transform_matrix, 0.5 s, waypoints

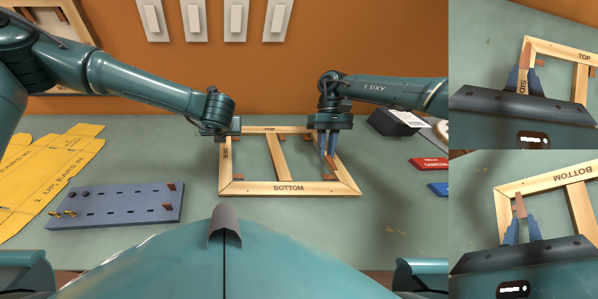R 422 -320 864, -62 0 -78, 0 100 -1, 19. L 493 9 883, 62 -2 -79, -1 -100 1, 19. Base. Head 0 47. Camera 109 0 1216, 68 0 -73, 0 -100 0
right matrix: -0.782 0.003 -0.623 0.422 0.007 1.000 -0.004 -0.320 0.623 -0.007 -0.782 0.864; gripper: 0.019
left matrix: 0.786 -0.011 0.618 0.493 -0.001 -1.000 -0.017 0.009 0.618 0.013 -0.786 0.883; gripper: 0.019
base: 0.000 0.000 0.000
head: 0.000 0.822

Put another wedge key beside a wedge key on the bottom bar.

right matrix: -0.783 0.003 -0.622 0.421 0.007 1.000 -0.003 -0.317 0.622 -0.006 -0.783 0.836; gripper: 0.000
left matrix: 0.786 -0.020 0.618 0.497 -0.007 -1.000 -0.023 0.012 0.618 0.013 -0.786 0.871; gripper: 0.000
